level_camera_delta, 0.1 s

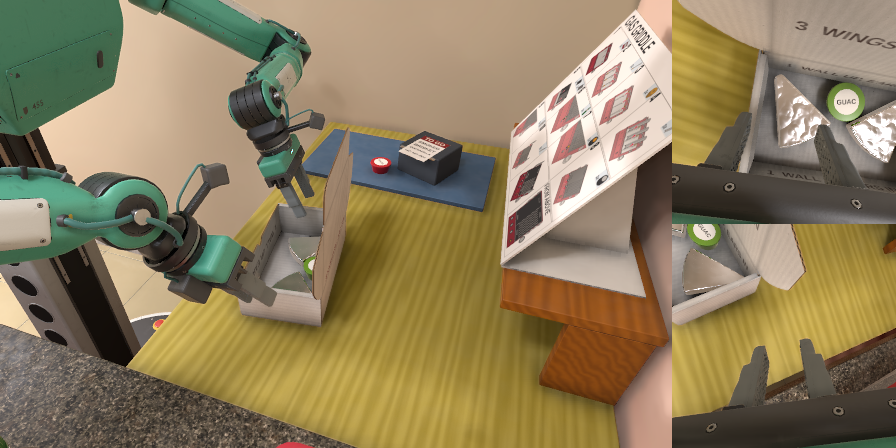R -104 429 404, 52 82 23, 80 -37 -48, 30. L -63 504 725, 37 92 -8, -18 -1 -98, 60. Base. Camera 617, 0 61 79, 100 0 0

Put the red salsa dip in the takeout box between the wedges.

R500500499500500500500 L502500554501500506500 B500500500
